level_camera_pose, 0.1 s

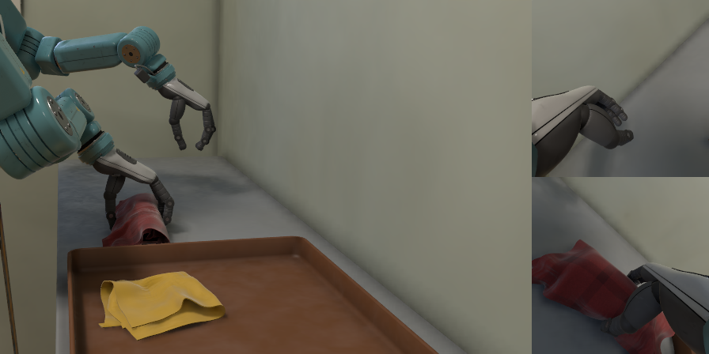R -217 333 1157, 4 100 1, 98 -4 18, 65, tips 15 8 124, 21 88 125, 4 88 125. L -149 230 1402, 0 100 0, -97 0 -25, 20, tips 15 -29 124, 21 -64 126, 4 -64 126. Base. Camera 353, 1 21 98, 100 -3 0
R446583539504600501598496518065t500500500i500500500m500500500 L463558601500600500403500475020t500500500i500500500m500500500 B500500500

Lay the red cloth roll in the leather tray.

R446581539504600501598496518051t501525497i499483499m501491499
